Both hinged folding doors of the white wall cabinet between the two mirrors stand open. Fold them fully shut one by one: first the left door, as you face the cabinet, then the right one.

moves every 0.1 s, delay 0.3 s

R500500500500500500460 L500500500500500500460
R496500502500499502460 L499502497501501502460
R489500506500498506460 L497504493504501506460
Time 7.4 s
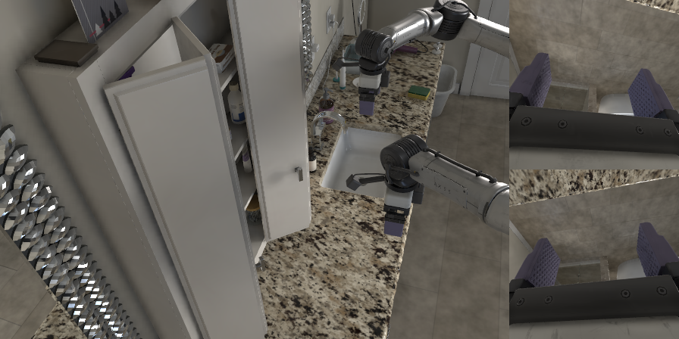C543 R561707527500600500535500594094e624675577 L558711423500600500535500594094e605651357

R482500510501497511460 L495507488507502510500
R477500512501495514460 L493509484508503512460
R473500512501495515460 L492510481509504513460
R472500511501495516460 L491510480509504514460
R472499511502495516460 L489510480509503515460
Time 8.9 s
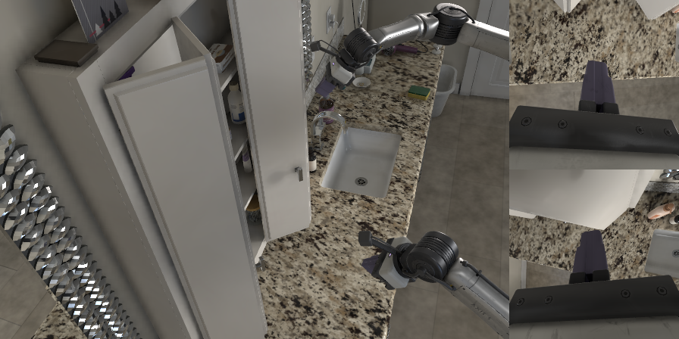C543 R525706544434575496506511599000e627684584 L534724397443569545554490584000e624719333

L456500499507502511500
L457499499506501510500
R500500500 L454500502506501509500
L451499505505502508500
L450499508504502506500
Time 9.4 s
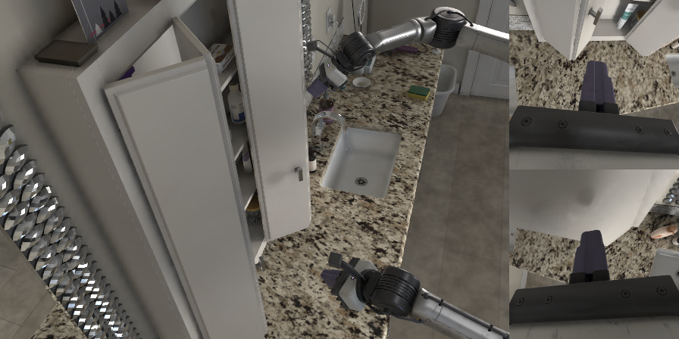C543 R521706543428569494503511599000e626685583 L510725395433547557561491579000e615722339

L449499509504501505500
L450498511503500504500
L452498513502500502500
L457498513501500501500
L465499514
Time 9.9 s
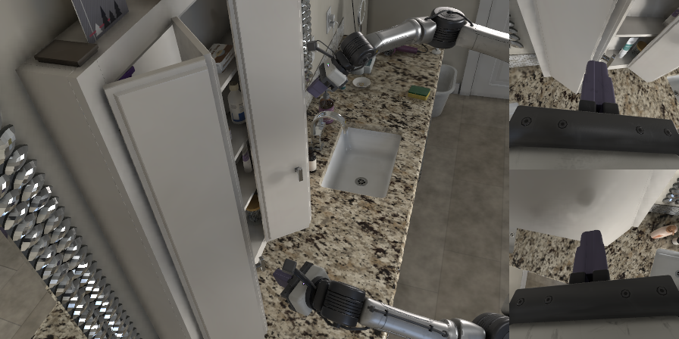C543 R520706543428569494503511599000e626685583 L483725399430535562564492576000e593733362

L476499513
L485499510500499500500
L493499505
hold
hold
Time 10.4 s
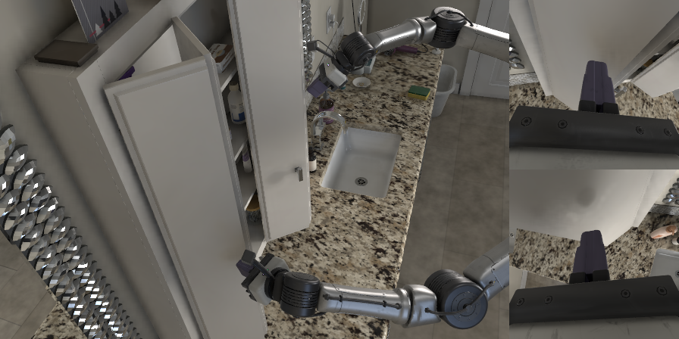C543 R520706543428569494503511599000e626685583 L466725407430533563565493576000e578726381

hold
L500500501
L498501506
L495501513
L494501517500499500500
L494501517499497500500
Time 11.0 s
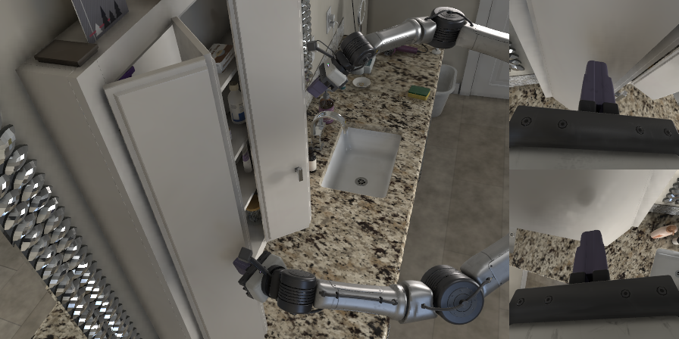C543 R521706543428569494503511599000e626685583 L465725408429533562564493576000e578726382

L494501521498493499500
L492500527498489498500
L489500530497488498500
L488500528497488498500
L486500526497487498500
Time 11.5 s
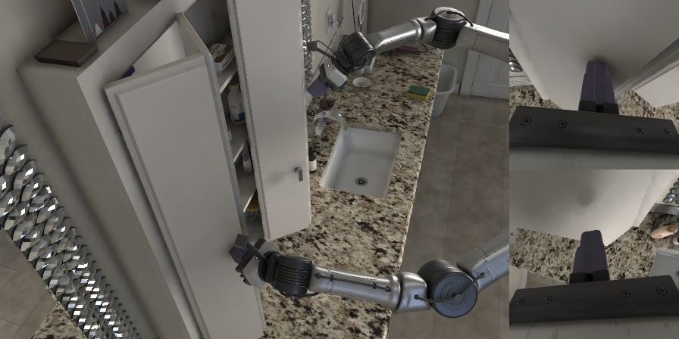C543 R520706543428569494503511599000e626685583 L461725418424536554556494583000e576727386

L484500524497487498500
L483500521497489498500
L484500516498491498500
L487500512499493498500
L490500509499495499500
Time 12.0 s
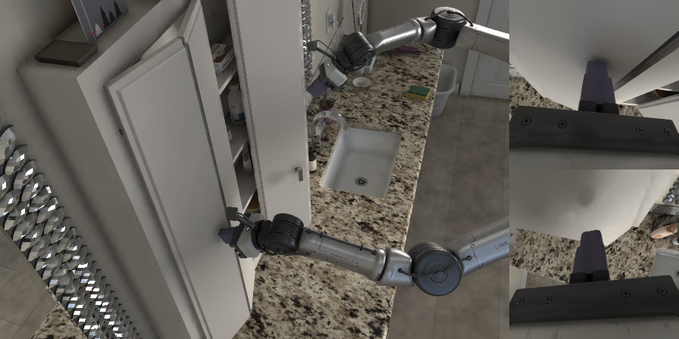C543 R521706543428569494503511599000e626685583 L453725432415541533535497594000e571722399

L493500506499496499500
L495500504499497499500
hold
hold
hold
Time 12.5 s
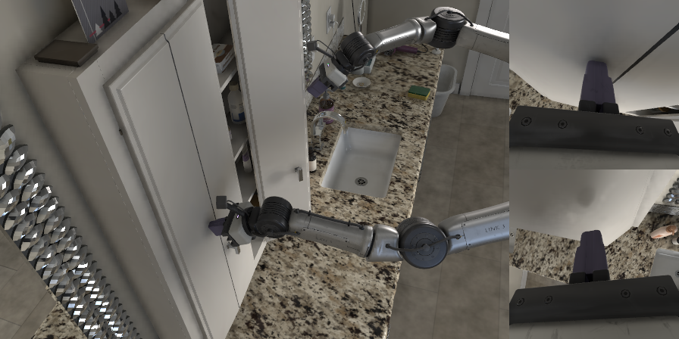C543 R521706543428569494503511599000e626685583 L448725436413544524526498596000e568717409

hold
R494498497 L509500494500500500540
R488496493 L519500488500500500540e510522465
R485495490500500501500 L529501481500500500540e516526453
R484495490501501503500 L537500480500500500540e520526449
R480498488502502507500 L541501478500500500540
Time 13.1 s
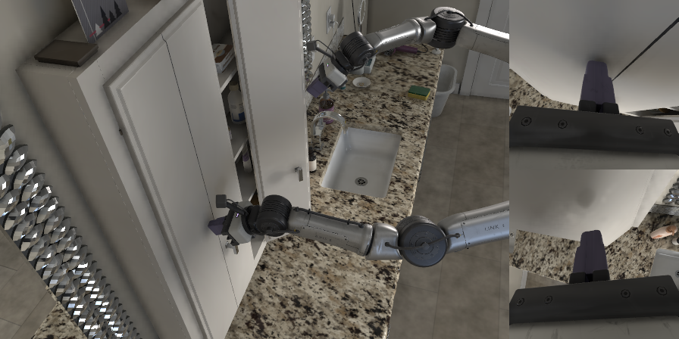C543 R519705543428569494503511599000e624685580 L451725435413544524525498597000e570721403

R475500485502504511500 L540501477500500500540
R471499485503505512500 L535499479500500500540
R471499487503505512500 L532500481500501500540
R470500490504504513500 L525500486500501500540
R469500493504504513500 L518500489500500499540
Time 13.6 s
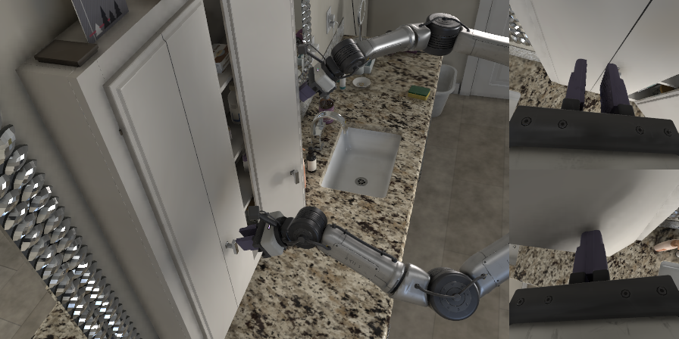C543 R507704536420560500506509599000e617686569 L471725424413544523525498597029e582732377

R472500496504505511500 L509501494500500499540
R476500498503504509500 L503500498500500500533
R481500500503503507500
R486500501503503506500
R490499501502502505500
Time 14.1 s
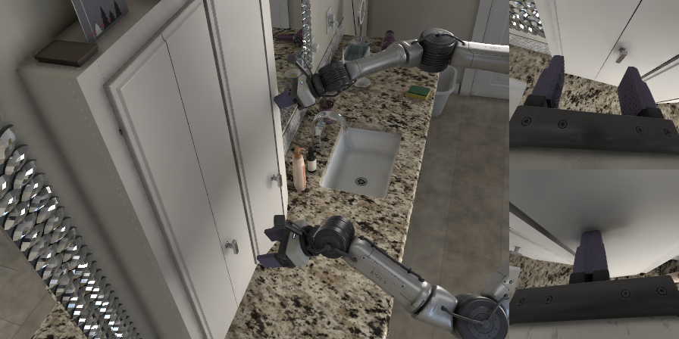C543 R492704532409541511513504599000e610690553 L481725418413544523525498597074e588733369

R493499501501501503500
R497500501501501501500
hold
hold
hold
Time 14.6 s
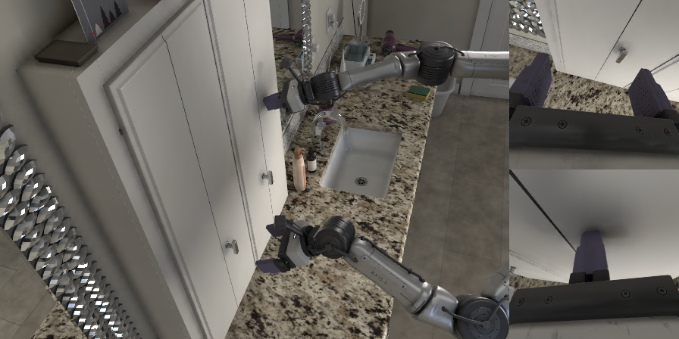C543 R486704532407532515517502599000e608692545 L481725418413544523525498597094e588733369

R510500497500500500540
R522500494500500500540
R533500493500500500540
R540500490500500500540
R544500490500500500540
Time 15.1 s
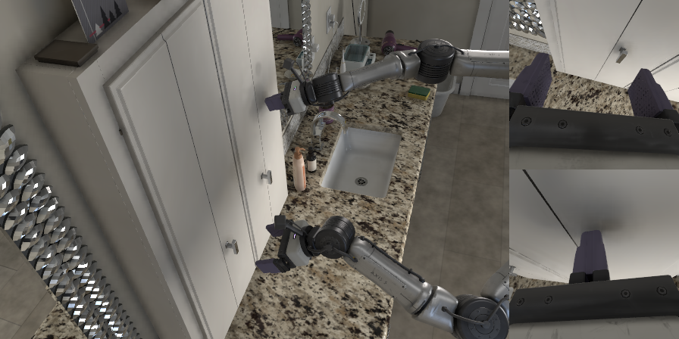C543 R490704531407532516517501598000e610691552 L481725418413544523525498597094e588733369

R544500490500500500540
R541500490500500500540
R536500491500500500540
R528500493500500500540
R520500495500500499540
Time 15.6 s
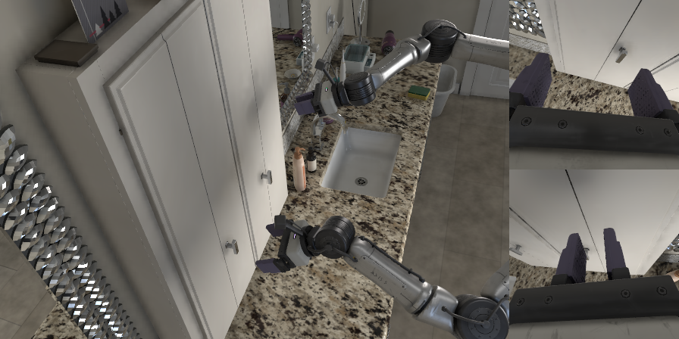C543 R511704526406532516517501599029e617688569 L481725418413544523525498597094e588733369

R510500497500500499540
R503500500500500500533
hold
hold
hold
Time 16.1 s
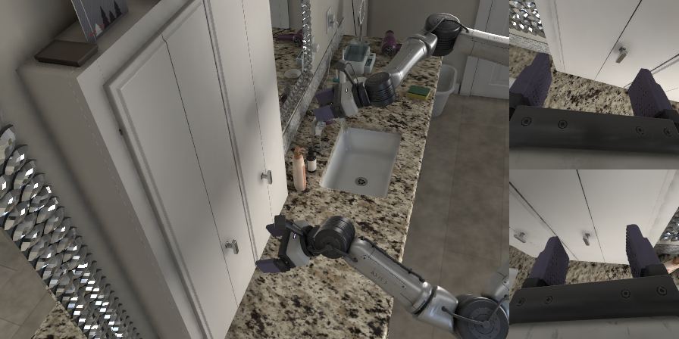C543 R522704523407532516517501599079e621687576 L481725418413544523525498597094e588733369

hold
hold
hold
hold
hold
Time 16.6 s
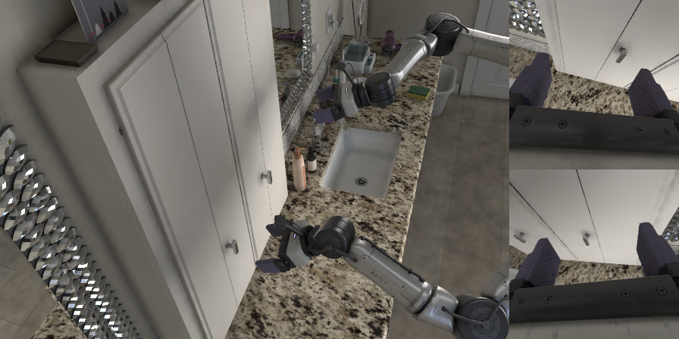C543 R522704523407532515517501599094e621687576 L481725418413544523525498597094e588733369

hold
hold
hold
hold
hold
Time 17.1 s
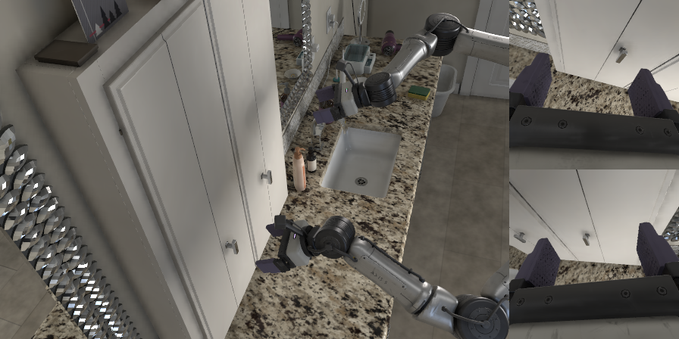C543 R522704523407532516517501599094e621687576 L481725418413544523525498597094e588733369

done
